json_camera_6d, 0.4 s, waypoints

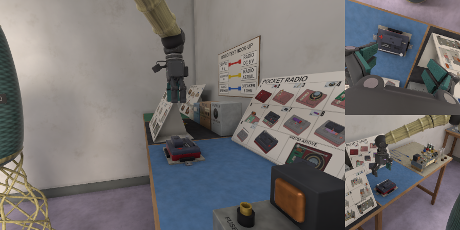R 13 -50 659, 5 99 13, -15 -12 98, 112. Camera 239, -5 -99 -15
{"arm": {"position": [0.013, -0.050, 0.659], "rotation": [-0.988, 0.063, -0.139, -0.145, -0.119, 0.982], "gripper": 0.112}}

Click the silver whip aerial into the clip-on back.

{"done": true}
